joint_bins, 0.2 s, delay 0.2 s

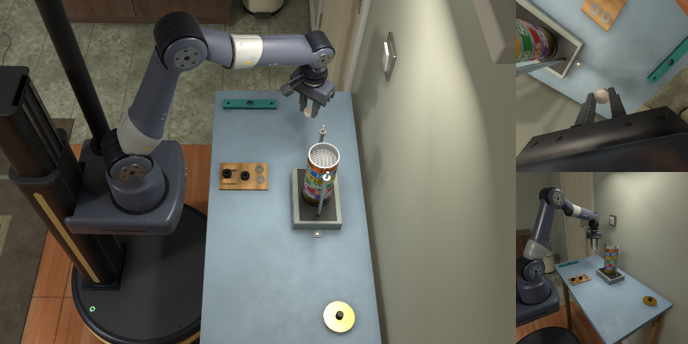R joints -20 34 72 0 74 -33, 523 172 179, 1 1 -100, -80 59 0, 26. Torso joints 428. Base. Camera 390 -737 1284, 0 54 -84, 100 1 1

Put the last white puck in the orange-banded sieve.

142 110 136 128 138 114 41 128 128 128 128
